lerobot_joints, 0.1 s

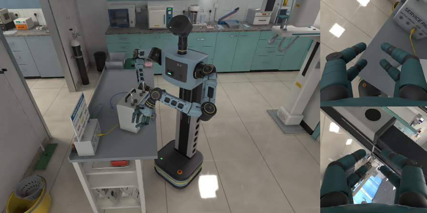R joints -49 71 -17 127 103 -66 -155, 33 -164 958, -59 68 -42, -66 -12 74, 26, tips 19 -21 131, 19 21 131, -19 21 131, -19 -21 131. L joints 59 34 -58 108 -134 80 -36, 557 68 1130, 53 -24 -81, -17 -97 17, 25, tips 19 21 131, 19 -21 131, -19 -21 131, -19 20 132. Torso joints 847. Base. Camera 1118 783 1928, -58 -55 -60, -68 73 -1
{"right_j1.pos": -48.7, "right_j2.pos": 70.9, "right_j3.pos": -17.4, "right_j4.pos": 127.3, "right_j5.pos": 102.9, "right_j6.pos": -65.9, "right_j7.pos": -155.3, "right_grip.pos": 23, "right_thumb_x.pos": 18.6, "right_thumb_y.pos": -21.0, "right_thumb_z.pos": 131.1, "right_index_x.pos": 18.6, "right_index_y.pos": 20.9, "right_index_z.pos": 130.8, "right_middle_x.pos": -18.6, "right_middle_y.pos": 20.5, "right_middle_z.pos": 131.3, "right_ring_x.pos": -18.6, "right_ring_y.pos": -20.6, "right_ring_z.pos": 131.5, "left_j1.pos": 58.6, "left_j2.pos": 34.1, "left_j3.pos": -58.5, "left_j4.pos": 108.1, "left_j5.pos": -133.6, "left_j6.pos": 80.2, "left_j7.pos": -35.7, "left_grip.pos": 22, "left_thumb_x.pos": 18.8, "left_thumb_y.pos": 20.6, "left_thumb_z.pos": 131.2, "left_index_x.pos": 18.6, "left_index_y.pos": -20.7, "left_index_z.pos": 131.2, "left_middle_x.pos": -18.6, "left_middle_y.pos": -20.7, "left_middle_z.pos": 131.2, "left_ring_x.pos": -18.6, "left_ring_y.pos": 20.2, "left_ring_z.pos": 131.6, "t1.pos": 846.7, "forward.pos": 0.0, "left.pos": 0.0, "turn_left.pos": 0.0}

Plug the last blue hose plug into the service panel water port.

{"right_j1.pos": -45.2, "right_j2.pos": 74.0, "right_j3.pos": -12.6, "right_j4.pos": 113.6, "right_j5.pos": 118.4, "right_j6.pos": -80.4, "right_j7.pos": -163.5, "right_grip.pos": 23, "right_thumb_x.pos": 18.6, "right_thumb_y.pos": -20.9, "right_thumb_z.pos": 131.1, "right_index_x.pos": 18.6, "right_index_y.pos": 20.8, "right_index_z.pos": 130.8, "right_middle_x.pos": -18.6, "right_middle_y.pos": 21.4, "right_middle_z.pos": 131.2, "right_ring_x.pos": -18.6, "right_ring_y.pos": -21.2, "right_ring_z.pos": 131.3, "left_j1.pos": 58.6, "left_j2.pos": 34.1, "left_j3.pos": -58.5, "left_j4.pos": 108.2, "left_j5.pos": -133.6, "left_j6.pos": 80.3, "left_j7.pos": -35.6, "left_grip.pos": 22, "left_thumb_x.pos": 18.8, "left_thumb_y.pos": 20.6, "left_thumb_z.pos": 131.2, "left_index_x.pos": 18.6, "left_index_y.pos": -20.8, "left_index_z.pos": 131.1, "left_middle_x.pos": -18.6, "left_middle_y.pos": -20.8, "left_middle_z.pos": 131.1, "left_ring_x.pos": -18.6, "left_ring_y.pos": 20.2, "left_ring_z.pos": 131.6, "t1.pos": 846.7, "forward.pos": -0.1, "left.pos": 0.1, "turn_left.pos": 0.0}
